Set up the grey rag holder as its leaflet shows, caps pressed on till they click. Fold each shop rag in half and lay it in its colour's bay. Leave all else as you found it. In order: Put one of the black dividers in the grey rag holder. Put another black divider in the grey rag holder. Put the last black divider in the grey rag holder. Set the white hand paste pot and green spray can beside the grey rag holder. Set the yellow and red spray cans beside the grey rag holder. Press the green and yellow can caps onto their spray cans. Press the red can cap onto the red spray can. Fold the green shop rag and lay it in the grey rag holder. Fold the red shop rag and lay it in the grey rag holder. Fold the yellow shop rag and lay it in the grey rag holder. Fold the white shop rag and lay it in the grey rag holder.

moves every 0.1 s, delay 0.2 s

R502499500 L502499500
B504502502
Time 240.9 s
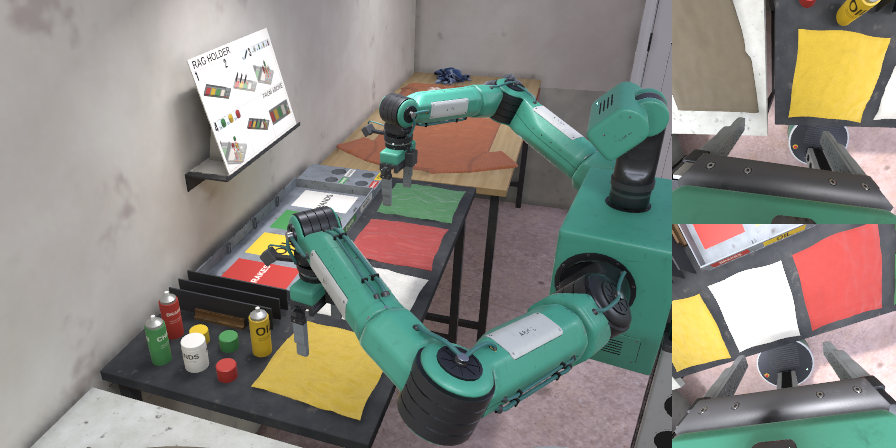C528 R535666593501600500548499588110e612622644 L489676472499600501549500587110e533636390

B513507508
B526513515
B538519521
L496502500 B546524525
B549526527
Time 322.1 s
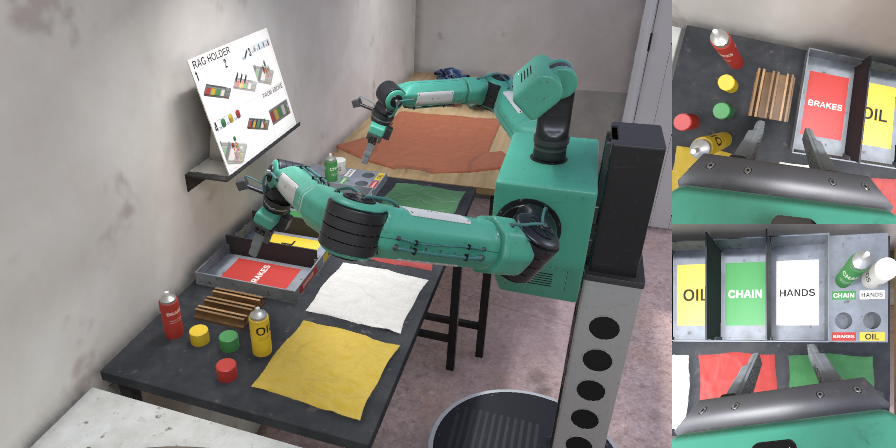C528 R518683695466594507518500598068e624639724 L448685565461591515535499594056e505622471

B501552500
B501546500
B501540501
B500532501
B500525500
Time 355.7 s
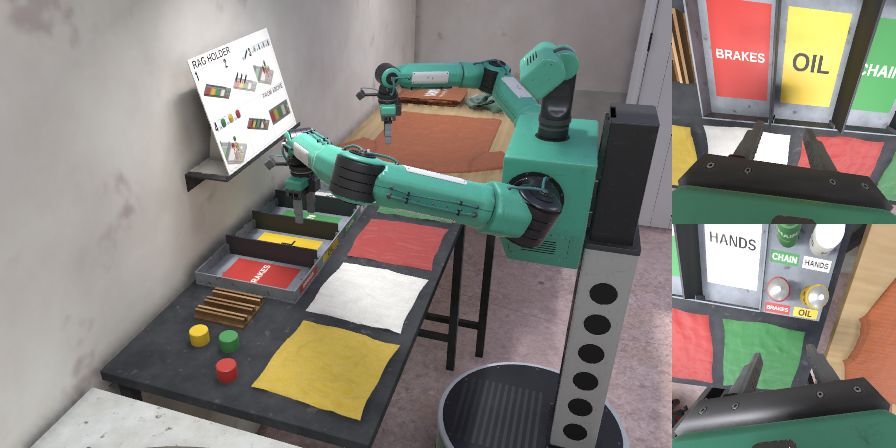C528 R538683736501600500501500600064e630636759 L473693619500600500543500590058e509627536

B500572501
B500573501
B500571500
B500569500
B499567500
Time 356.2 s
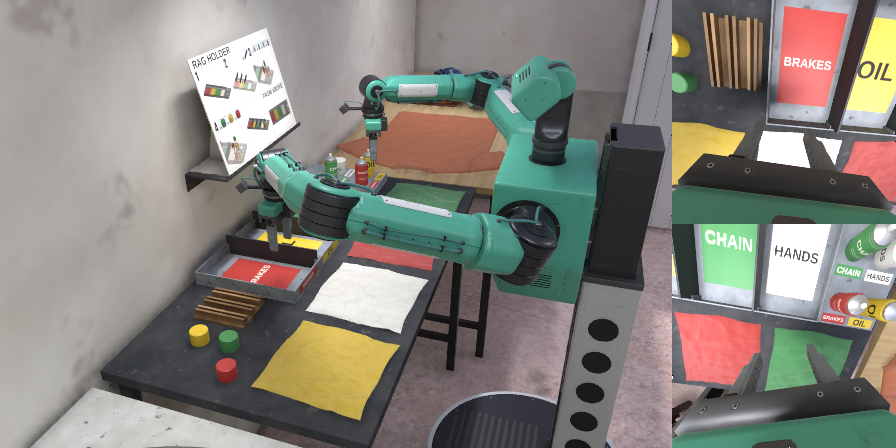C528 R524683700501600500500500600064e616636723 L459694583500600500543500590058e496627500

B499564501
B500560500
B500555500
B500550500
B500544501
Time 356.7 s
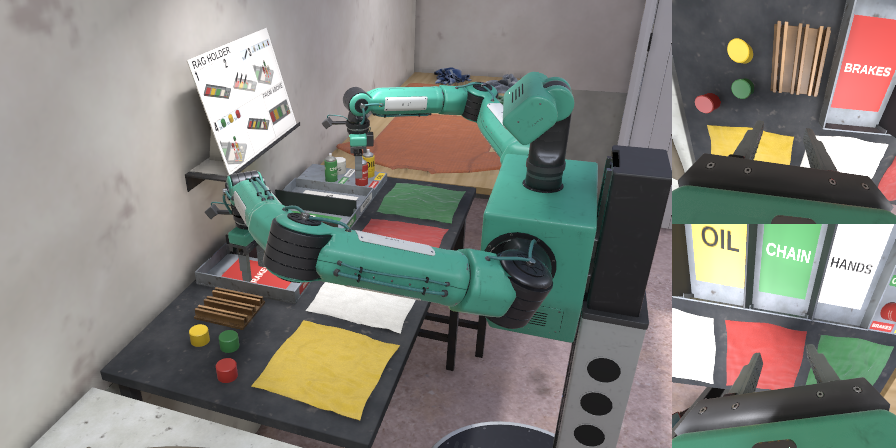C528 R512683667501600501500499600064e603636690 L447693550500600500543499590058e483627467

B500538500
B500531500
B500524500
B500517500
B500509500
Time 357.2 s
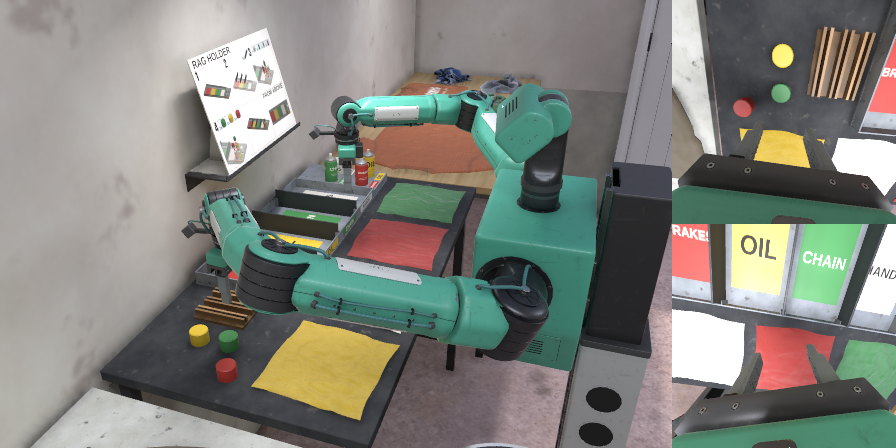C528 R504683647501600501500499600064e595636668 L440694530500600500543499590058e475627445

hold
hold
R499501496 L498502502500500500506
R496501488 L493506503
R491503478 L485512505
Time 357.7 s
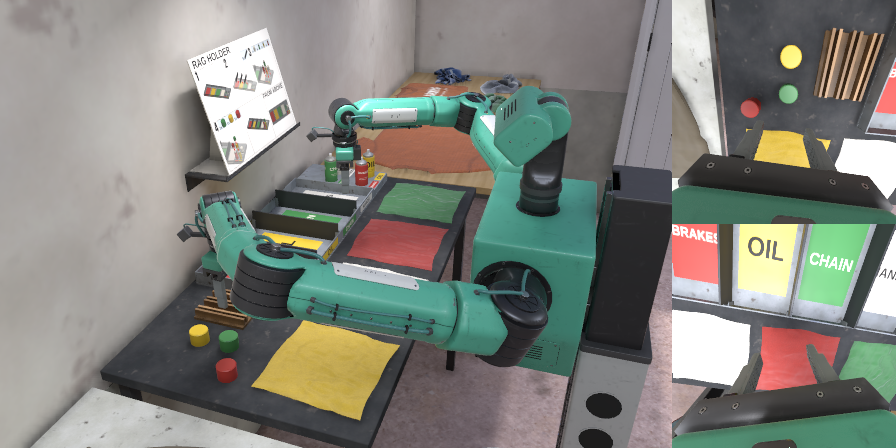C528 R503683645501600500500500600064e593636664 L438694528500600500543500590058e473627441

R486505471 L479518508
R482507464 L474523512
R481508459e470495491 L471525514e496520530
R481509457e468495489 L470526515e497521533
R480508457e467497488 L471526514501501501500e498524533
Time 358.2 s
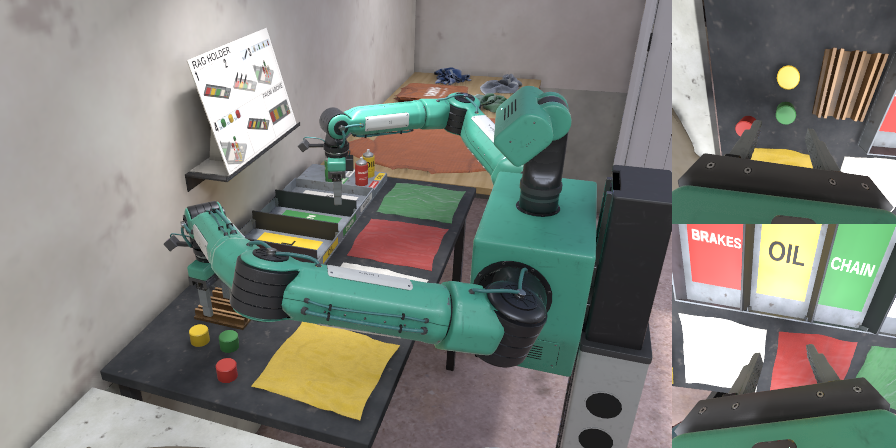C528 R496686630501600500500500600064e585636662 L428703532501600500543499590064e471633449

R480509456e464498486 L476527511
R480509457499500501500e465499485 L483527507
R480508457e464500483 L491524503
R481508458e465501482 L496522501
R483507461e468501482 L499519500
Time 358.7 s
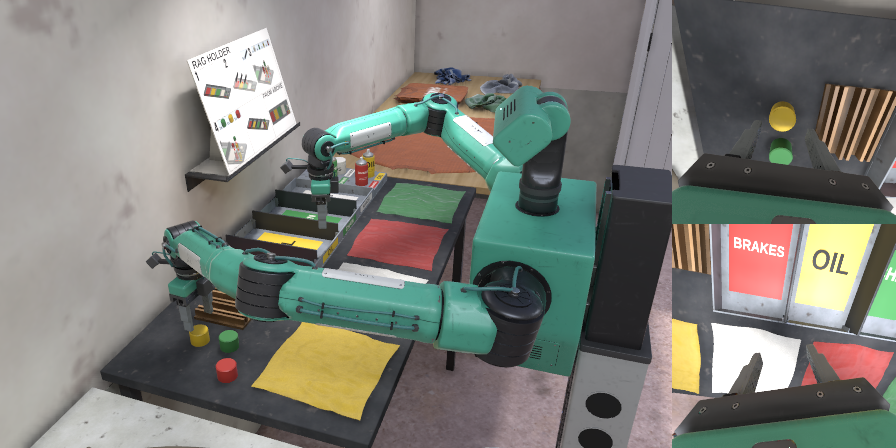C528 R486692607500600500501500600064e569633655 L415718538501600501544499590064e470644463

R486507468e473502484 L500519499
R490505477 L500515499
R494502486 L501511499
R498500493 L501505500
hold
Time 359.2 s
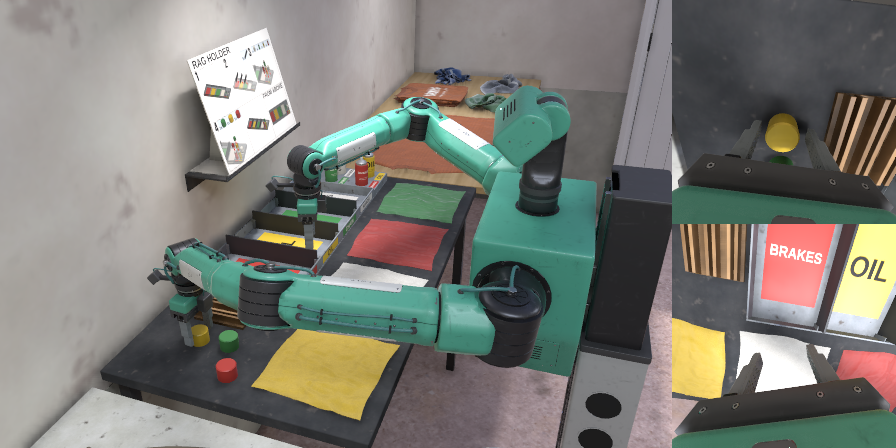C528 R479696590500600500500500600064e554633646 L414728538501600501543499590064e469651465

hold
hold
L501499499
L501499499500500500496
hold
L501499499500500500496
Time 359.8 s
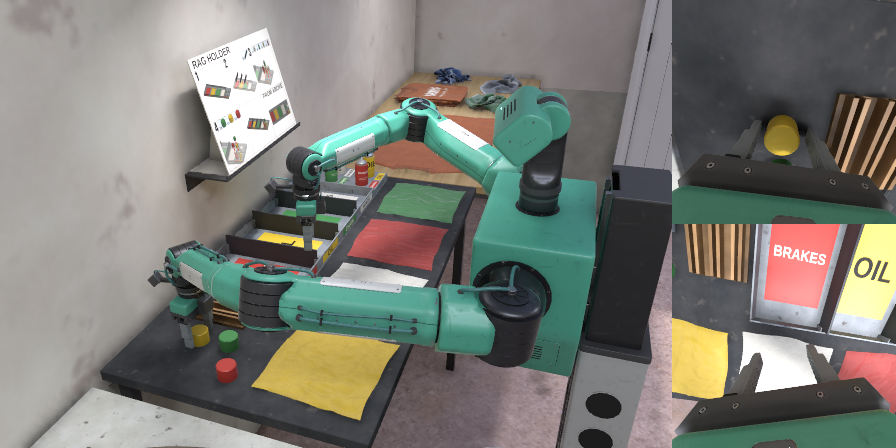C528 R478696589500600500500500600064e553633645 L414729538501600501543499590063e469652466

hold
L501499499500500500496
hold
L501499500500500500496
hold
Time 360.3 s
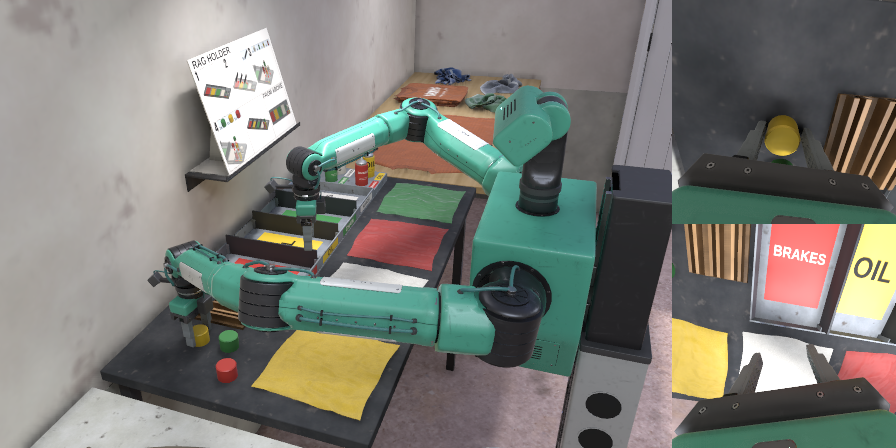C528 R478696589500600500500500600064e553633645 L413729538501600501543499590052e469652466

L502499499500500501496
hold
L501499499500500500496
hold
L501499500500500500496
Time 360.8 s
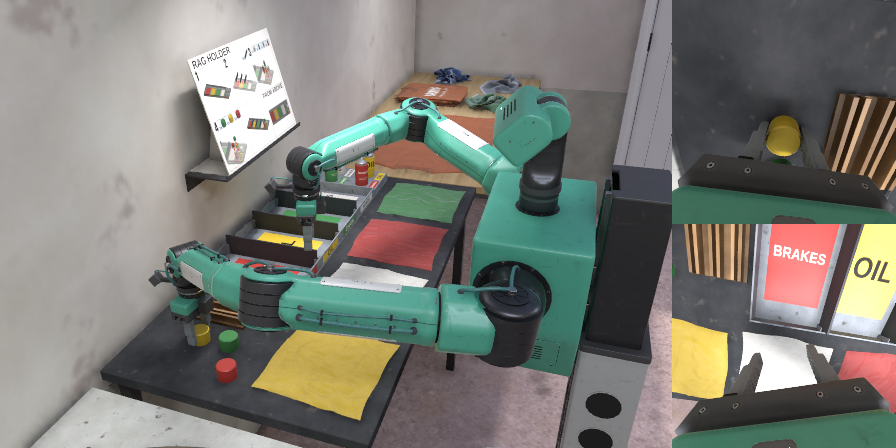C528 R478696589500600500500500600064e553633645 L414729538500600501544499590043e469652465

hold
L501499499501500500496
hold
hold
L501499499500500500508
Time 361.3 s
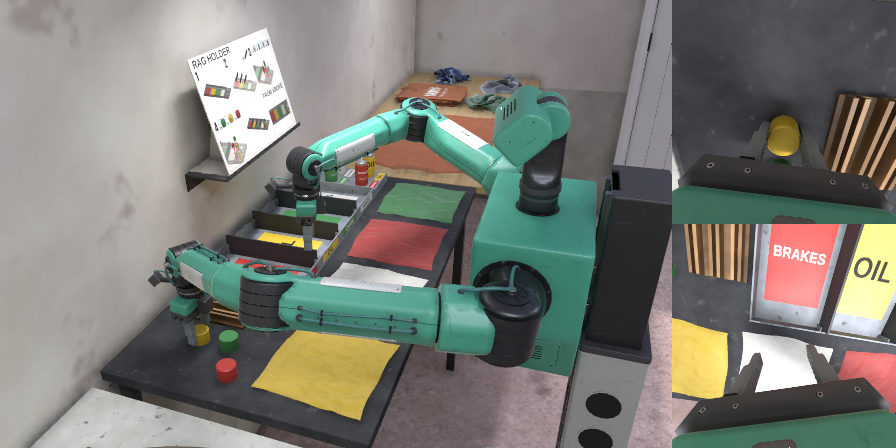C528 R478696589500600500500500600064e553633645 L414729538500600501543499590042e469652466

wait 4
L501493500
L501486500
L501475499
L502467498
L502461496e502480499
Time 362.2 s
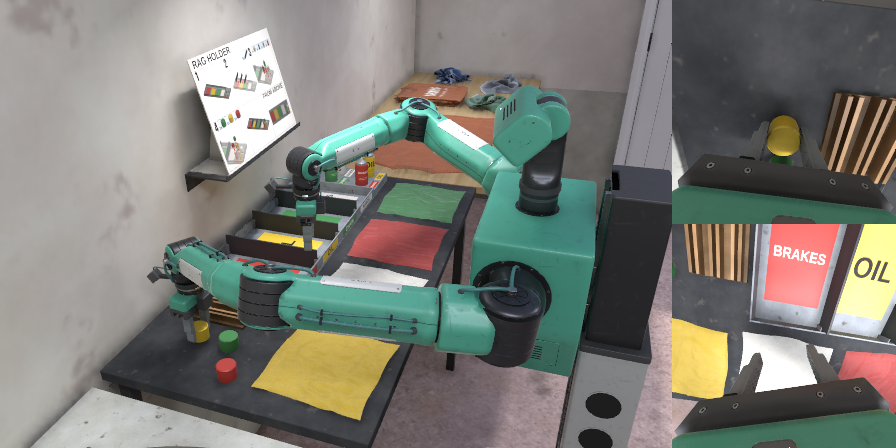C528 R478696589500600500500500600064e553633645 L413726538500600501544499590042e469651465

L502460492
L502464480
L502470467
L502477457
L502482452e501489459
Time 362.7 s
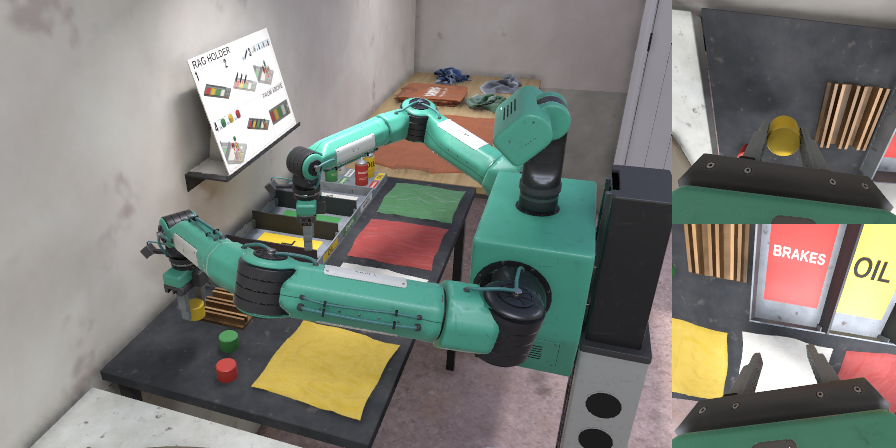C528 R478696590500600500500500600064e553633645 L414706533500600501544499590042e470640459

L502485451e503491459
L503484451e505491460
L505485451
L508485452
R498500496 L513486453499502499500
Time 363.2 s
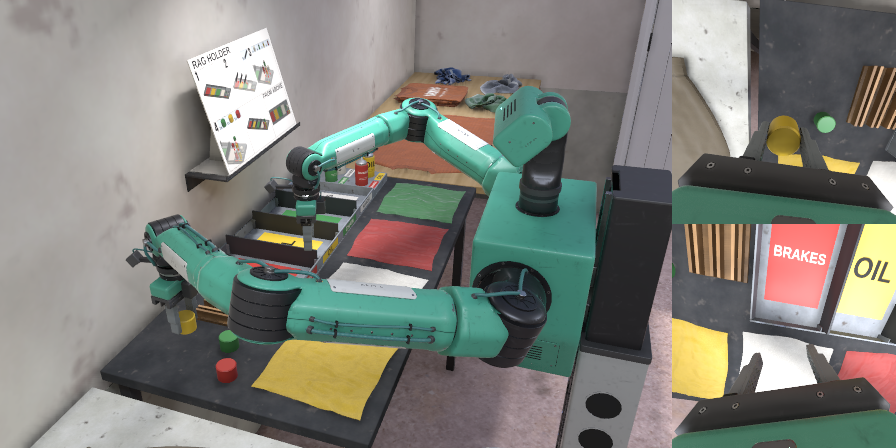C528 R478696589500600500500500600064e553633645 L416697507500600501544499590042e473633435

R493501491 L518487454499504499500
R486504482 L524489456500505499500e516497458
R480506474 L528490458500505499500
R475508469 L529490459500506499500
R472509466e466503468 L529490460500506500500
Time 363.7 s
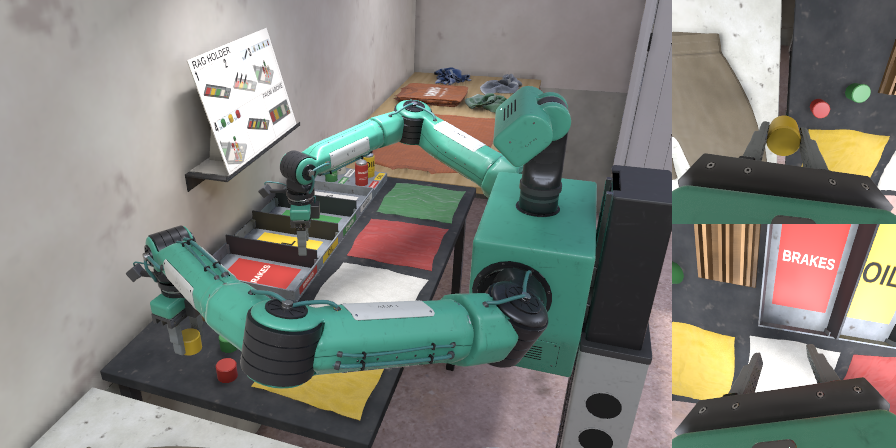C528 R474697584500600500501500600064e549634642 L426690483500600501549499587042e481631410

R471509465e466504465 L527491464499505500500
R471508465 L524492469499504499500
R471509465 L518494478499503499500
R471509465 L511496487500502500500
R471509465 L506497495500501500500
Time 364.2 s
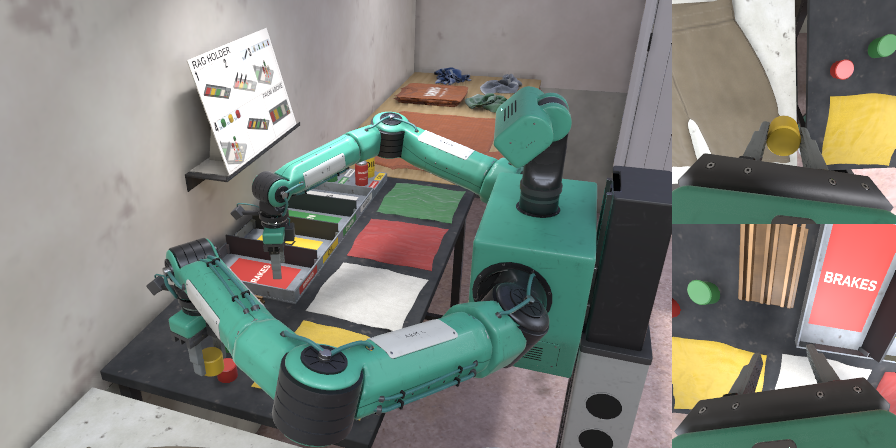C528 R459702564501600500501500600064e533636625 L440686464500600501557499582042e494633389

R471509466 L503498499
R471509465
R472509466
R474511467
R476514471501500501500
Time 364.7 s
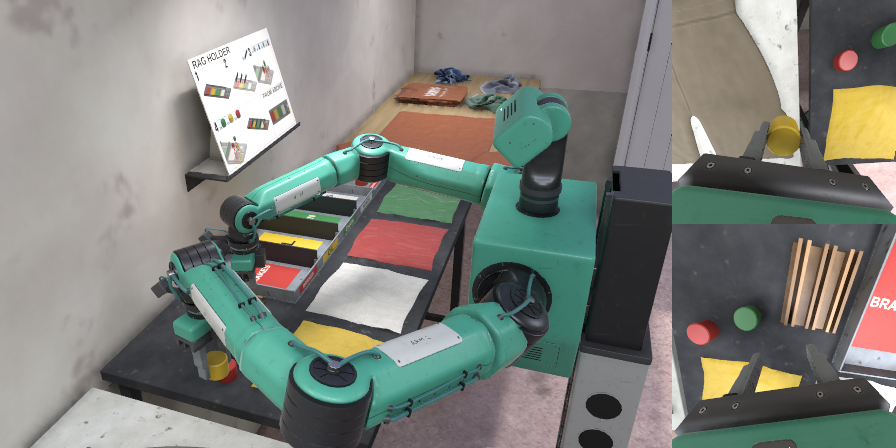C528 R443708544501600500501500600064e519642602 L442686461500600501558499582042e496635385

R482519479
R489522487
R494523494
R497521498
R499521499
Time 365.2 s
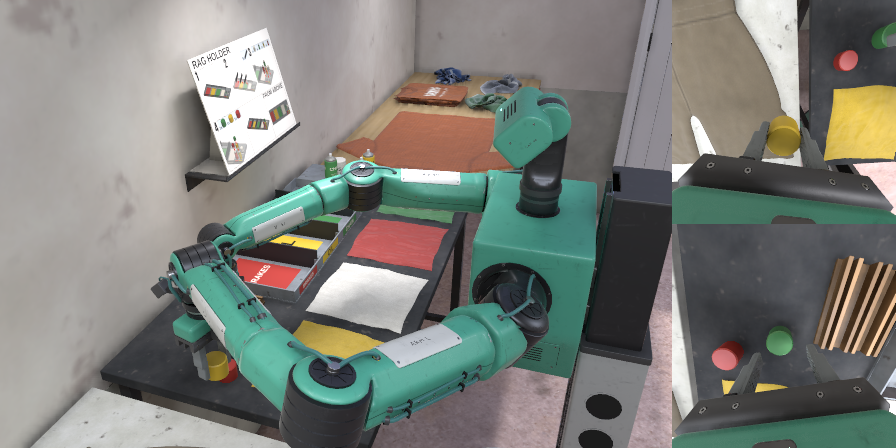C528 R433718532500600501501499600064e513651580 L442686461500600501558499582042e496635385

R499520499
R500517498
R500512499
hold
R502501501
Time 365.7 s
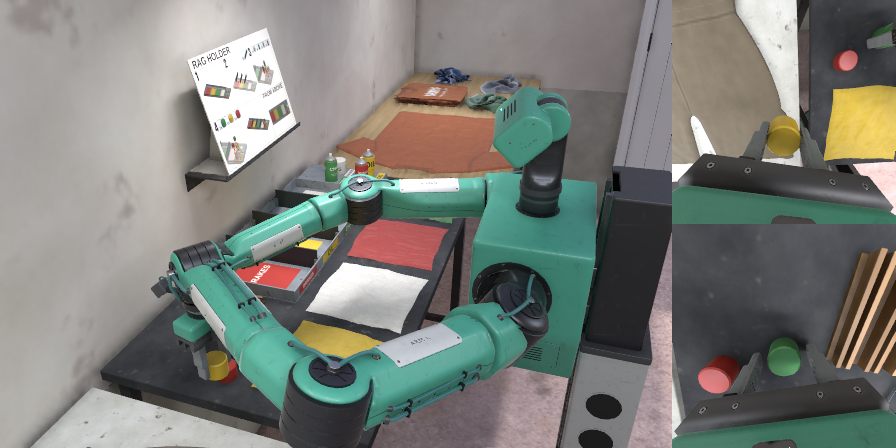C528 R432729531500600501500499600064e513658576 L442686461500600501558499582042e496635385

hold
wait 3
R502498501
R502498502 L501498502
hold
hold
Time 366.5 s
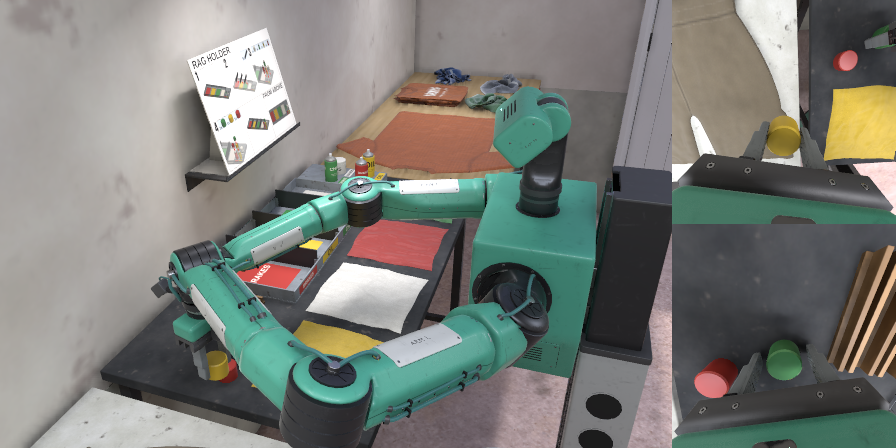C528 R432730531500600501500499600064e513659575 L442686461500600501558499582042e496635385

hold
R502499501500500500497 L502499500
hold
hold
R502499500500500500497
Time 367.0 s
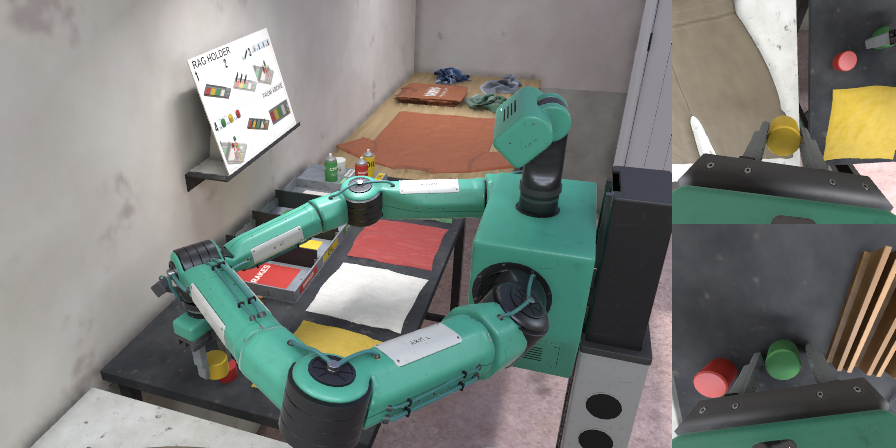C528 R432730531500600501500499600061e513659576 L442686461500600501558499582042e496634386

hold
R502499500500500500497
hold
R502499501500500500497
hold
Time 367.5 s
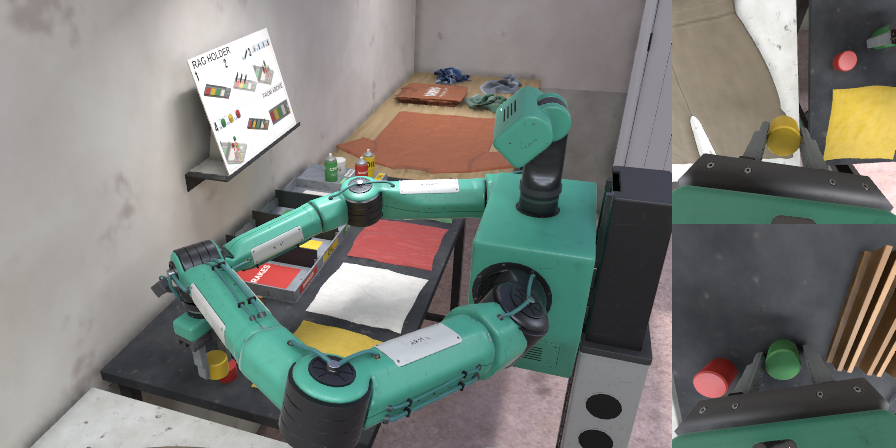C528 R432730531500600501500499600055e513659575 L442686461500600501558499582042e496635386

R502498501500500500497
hold
R501499500499500500497
R501499500
R502499500500500501497
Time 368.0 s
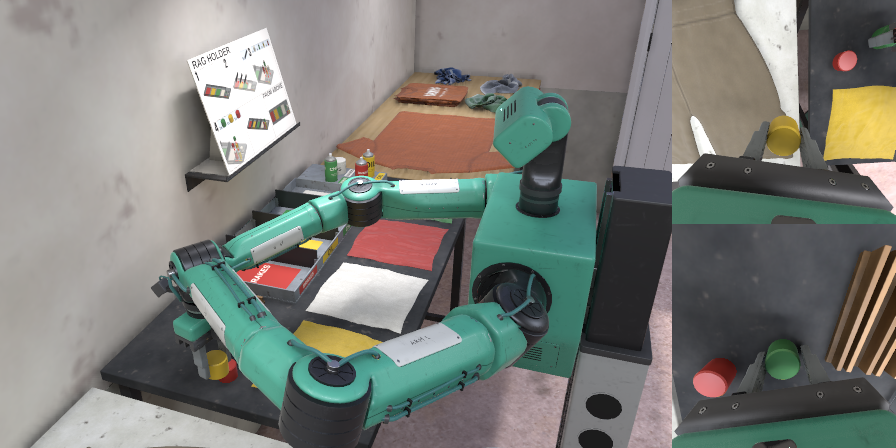C528 R432730531500600501500499600046e513659575 L442686462500600501558499582042e496635386

hold
R502499501500500500500
hold
R502499500500500500497
R502498500500500500496
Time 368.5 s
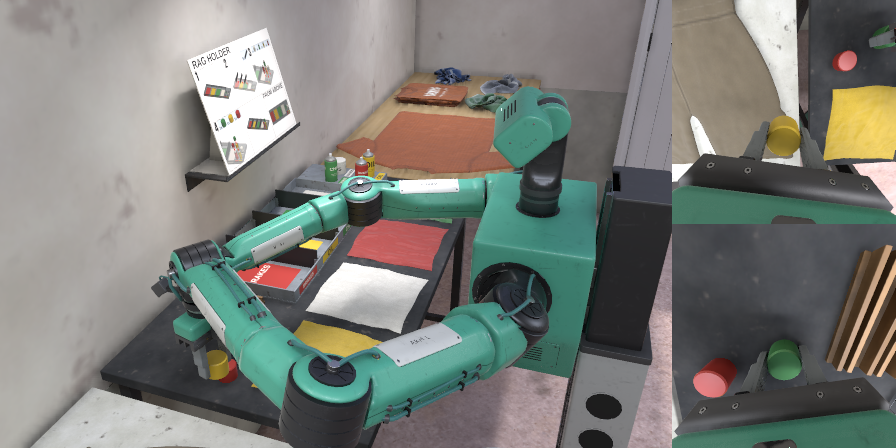C528 R432730531500600501501499600044e513659576 L442686462500600501558499582042e496635386

R501498501500500500508
hold
R502499500
hold
hold
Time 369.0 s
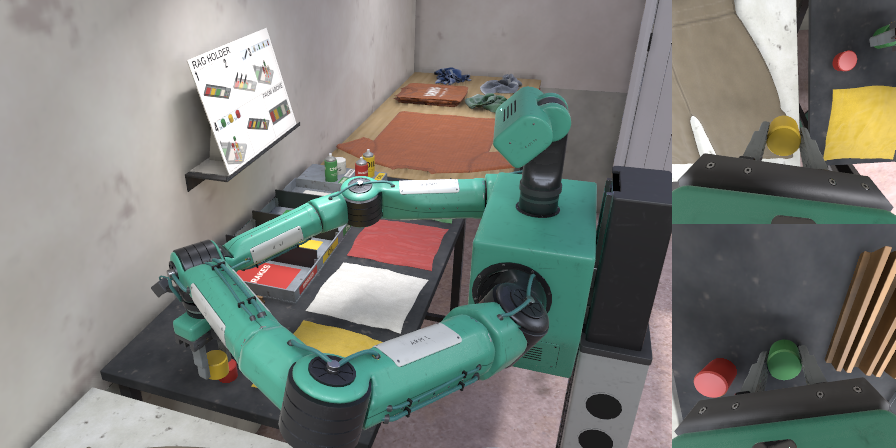C528 R432730531500600501501499600043e513660575 L442686462500600501558499582042e496635386

R502499501
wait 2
R502493501
R502485500
R502473500
R502464501
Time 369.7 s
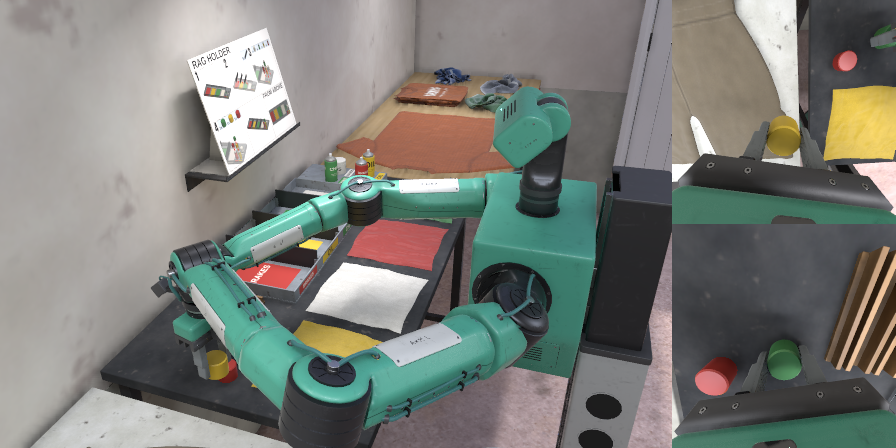C528 R432728531500600501500499600044e513659576 L442686462500600501558499582042e496635386

R503459504
R506459507500501500500
R513461516500503500500e505475520
R519465526500505500500e511473534
R525472535500506500500
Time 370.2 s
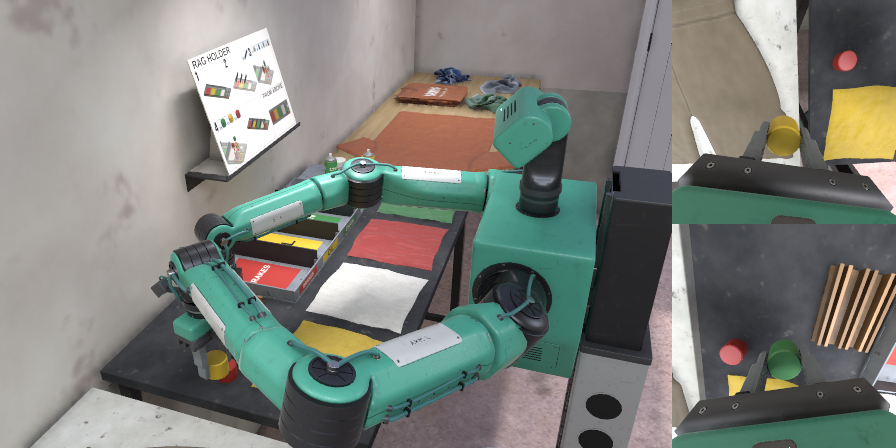C528 R433709533500600501502499600044e513649579 L442686461500600501558499582042e496635386

R529479540499507500500
R530483542499508499500
R530484542500508499500
R530484542500508499500
R531484543500508500500
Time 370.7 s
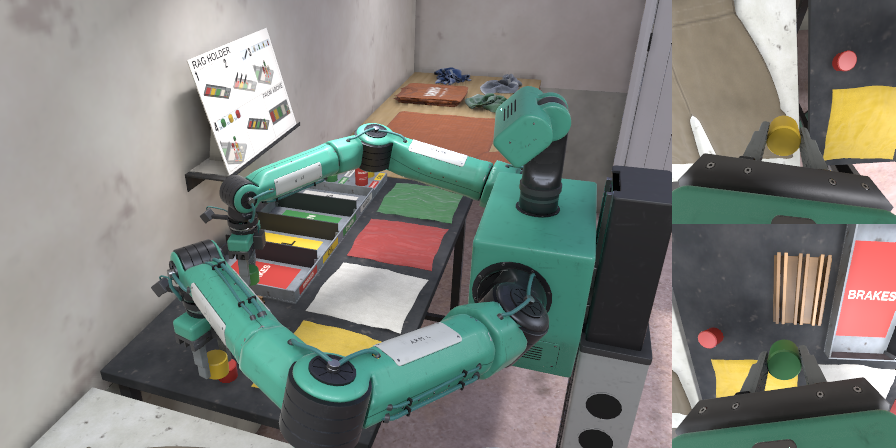C528 R446696553500600500514500599044e521637604 L442686462500600501558499582042e496634386

R530484543500508500500
R530484542500508500500e528489533
R527485538500507499500
R524487533500506499500
R518490525500505500500
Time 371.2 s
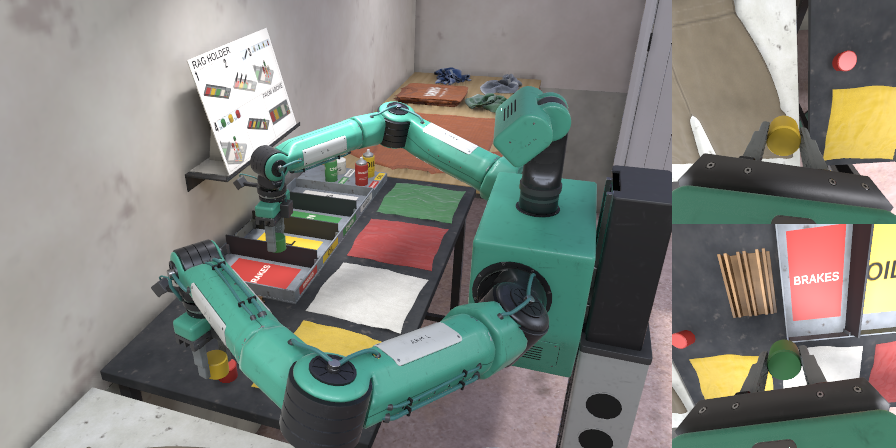C528 R460688576499600500529500596044e536630627 L442686462500600501558499582042e496635386

R512493516500503500500
R506496507
hold
hold
R501500501
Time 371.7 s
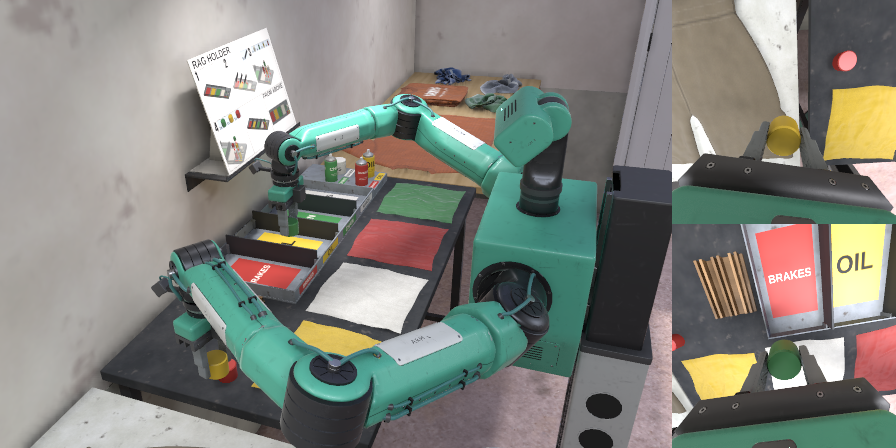C528 R466684586500600500534500594044e545628636 L442686462500600501558499582042e496635385

hold
hold
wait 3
B500499500
B500495500
B500487500
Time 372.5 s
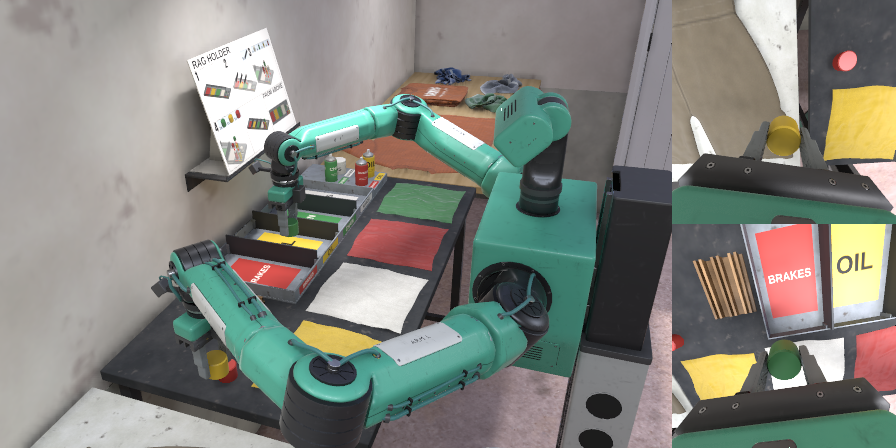C528 R466685586500600500534500594044e545628636 L442686462500600501558499582042e496635386

R502500502 B500480501
B500473501
B500467500
B500460500
B500455501
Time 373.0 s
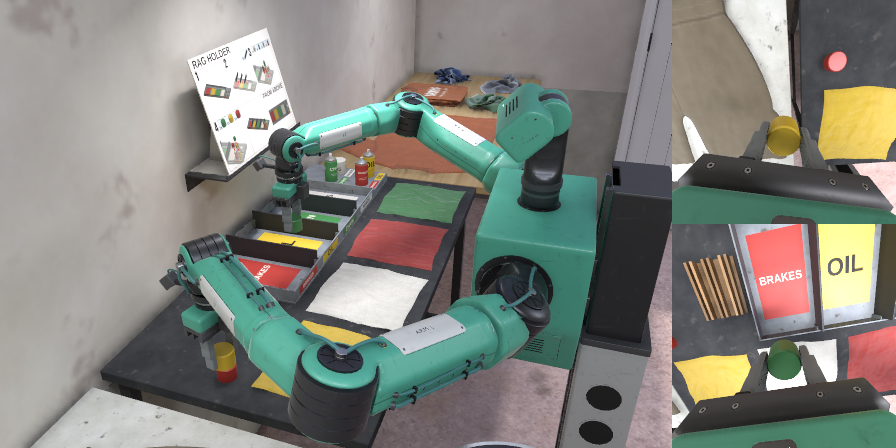C528 R469685593500600500534500594044e548628644 L445686469500600501558499582042e499634393

B501450501
B501445501
B500440501
B500436501
B500434500
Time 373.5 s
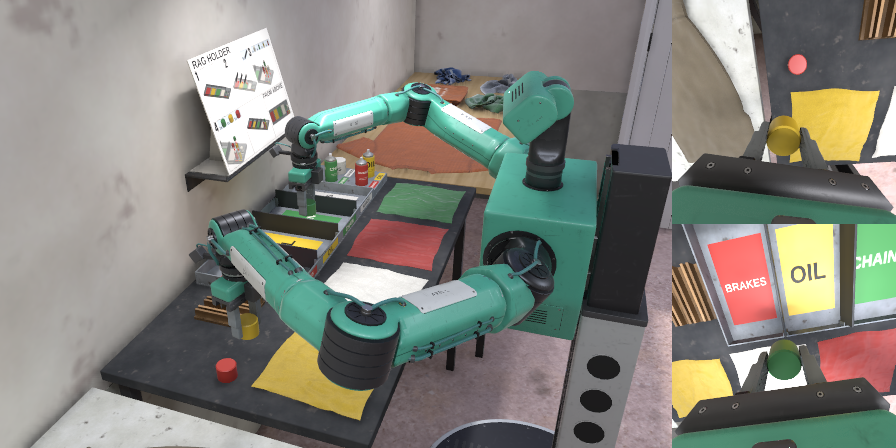C528 R477685616500600500534500594044e556628667 L453686492500600501557499582042e508634416

B500431500
B500429501
B501427501
B501427501
B500427501
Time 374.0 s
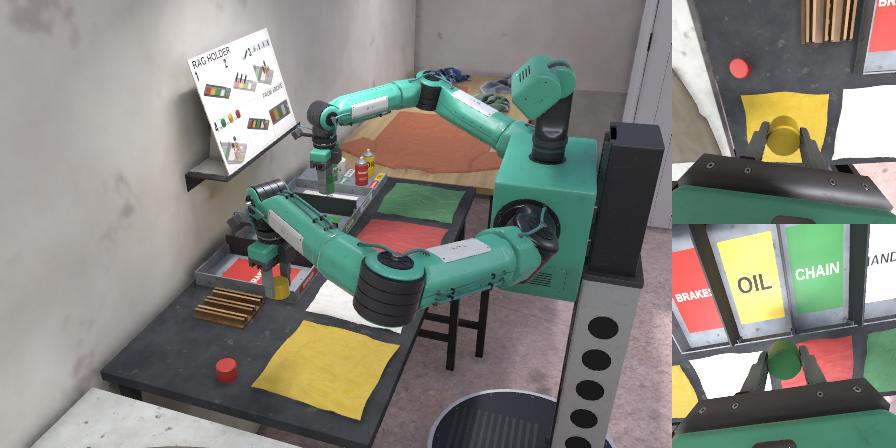C528 R490685650500600500534500594044e568628701 L466686526500600501557499582042e521635450

B500428501
B500429501
B500431501
B500434501
B501437501
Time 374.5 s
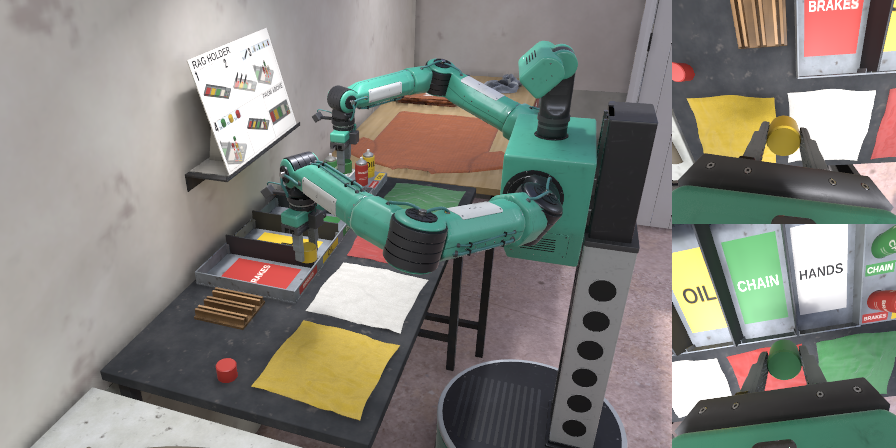C528 R503685686500600500533500594044e581628737 L480686562500600501557499582042e535635486

B501442500
B500446500
B500451501
B500456501
B500462500
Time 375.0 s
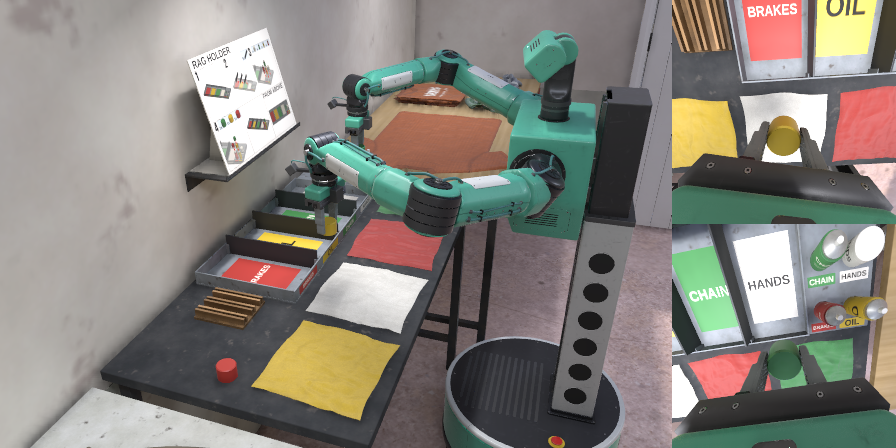C528 R514685718500600500533500594044e592628768 L491686593500600500557499582042e547635517

B500468500
B500474501
B500481501
B500488500
hold
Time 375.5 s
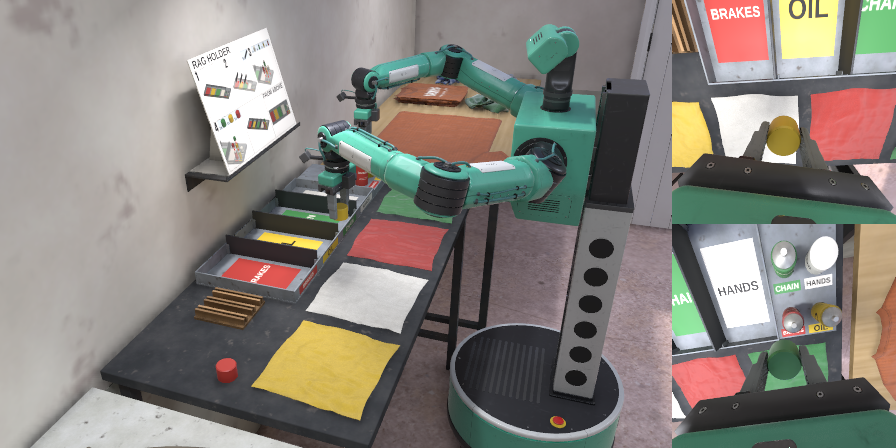C528 R521685736500600500533500594044e599628787 L498685611500600500556500583042e554635535

hold
hold
hold
hold
hold
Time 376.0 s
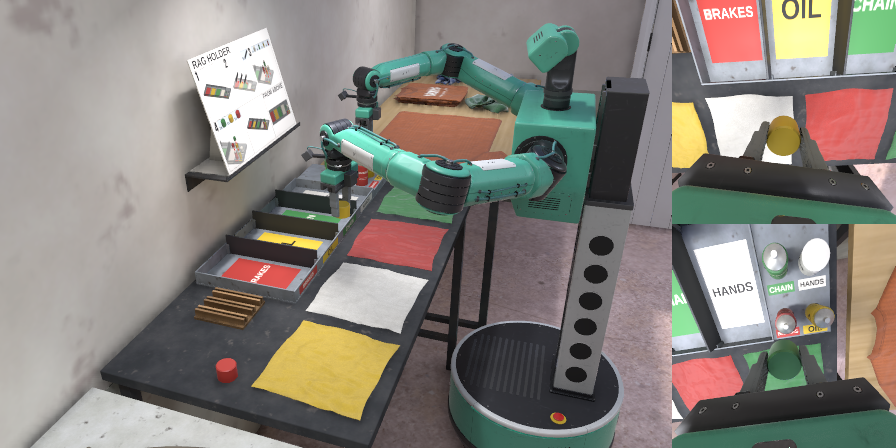C528 R522685738500600500533500594044e600628790 L499686613500600501556499583042e555635538

R497500503
R490500506
R480501511
R472502514
R467504517500501500500
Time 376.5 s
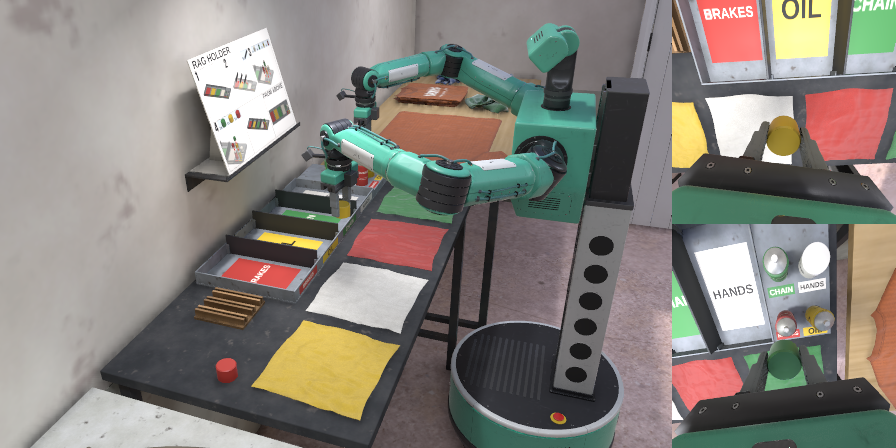C528 R519685739500600500533500594044e599629789 L499686613500600501556499583042e555635538

R465503519
R463503520
R464504519
R470509516
R478514512501501500500
